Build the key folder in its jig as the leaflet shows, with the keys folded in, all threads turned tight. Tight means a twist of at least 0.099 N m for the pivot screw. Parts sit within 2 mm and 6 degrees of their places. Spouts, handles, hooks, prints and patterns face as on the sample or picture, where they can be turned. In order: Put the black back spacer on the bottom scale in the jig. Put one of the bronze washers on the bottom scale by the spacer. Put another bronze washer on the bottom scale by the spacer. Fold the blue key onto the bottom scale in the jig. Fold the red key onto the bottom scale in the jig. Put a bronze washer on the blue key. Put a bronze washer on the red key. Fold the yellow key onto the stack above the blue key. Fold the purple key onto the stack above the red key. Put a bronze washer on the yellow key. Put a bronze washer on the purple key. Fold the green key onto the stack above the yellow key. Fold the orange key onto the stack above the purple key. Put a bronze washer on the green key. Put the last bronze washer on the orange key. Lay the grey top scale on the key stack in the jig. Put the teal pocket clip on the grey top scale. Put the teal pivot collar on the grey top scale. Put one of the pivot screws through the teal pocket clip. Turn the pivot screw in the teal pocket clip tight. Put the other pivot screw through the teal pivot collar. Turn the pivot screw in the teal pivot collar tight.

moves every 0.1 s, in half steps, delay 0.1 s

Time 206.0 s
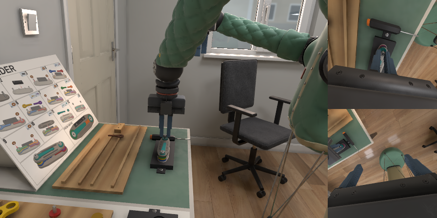C519 R540520482500600500533500594110e574482602 L509579425500600500600500497011e547449330

L508500503
L503498501
L500498500
hold
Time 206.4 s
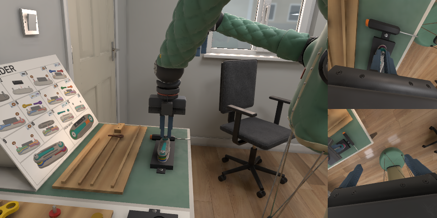C519 R540520482500600500533500594110e574482602 L509580425500600500600500497011e547449330

L502500499
L503500501
L503502501
hold
